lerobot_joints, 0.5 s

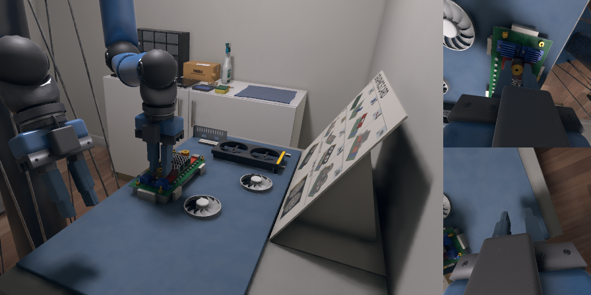R joints 12 -20 127 0 -79 0, 401 -285 969, 46 -10 -89, -21 -98 0, 28. L joints -39 7 94 0 -102 -48, 390 -39 916, 0 0 -100, -100 -5 0, 20. Torso joints 802. Base. Camera 738 -577 1253, -32 86 -41, 93 37 6
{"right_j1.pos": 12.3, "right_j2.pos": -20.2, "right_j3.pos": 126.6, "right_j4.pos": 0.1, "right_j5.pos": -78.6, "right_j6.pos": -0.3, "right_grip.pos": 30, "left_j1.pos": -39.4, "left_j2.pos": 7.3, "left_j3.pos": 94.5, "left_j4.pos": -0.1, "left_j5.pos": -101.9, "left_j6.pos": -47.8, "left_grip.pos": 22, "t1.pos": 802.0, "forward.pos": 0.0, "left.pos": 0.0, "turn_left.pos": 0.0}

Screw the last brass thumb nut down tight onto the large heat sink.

{"right_j1.pos": 12.3, "right_j2.pos": -20.2, "right_j3.pos": 126.6, "right_j4.pos": 0.1, "right_j5.pos": -78.6, "right_j6.pos": -0.3, "right_grip.pos": 30, "left_j1.pos": -39.4, "left_j2.pos": 7.3, "left_j3.pos": 94.5, "left_j4.pos": 0.0, "left_j5.pos": -101.8, "left_j6.pos": -67.2, "left_grip.pos": 38, "t1.pos": 802.0, "forward.pos": -0.1, "left.pos": 0.0, "turn_left.pos": 0.0}
